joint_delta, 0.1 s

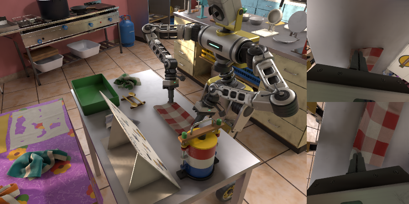R joints 91 41 -118 131 57 -51 159, 329 -66 27, 18 33 -93, 83 46 33, 2. L joints 71 64 -102 141 41 -68 -5, 329 178 26, 37 -14 -92, 93 -1 37, 2. Torso joints 430. Base. Camera 904 879 757, -36 -75 -56, -89 46 -4

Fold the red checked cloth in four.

R500500500500500500500520 L500500500500500500500520
